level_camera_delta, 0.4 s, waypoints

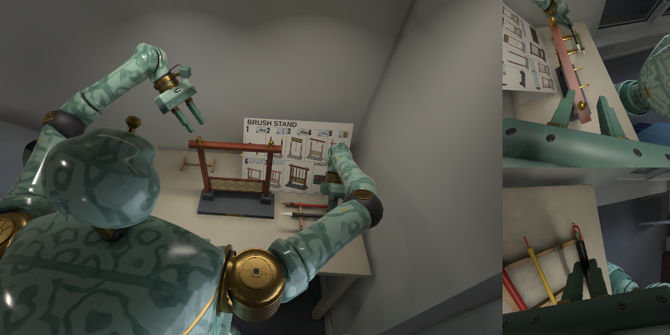R 291 784 482, -5 78 -62, -5 -63 -78, 11. L -159 503 622, 54 76 -36, -56 1 -83, 36. Base. Camera 893, 1 74 67, 100 -2 0

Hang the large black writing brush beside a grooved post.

R500500500500500500489 L500500500 B498500502
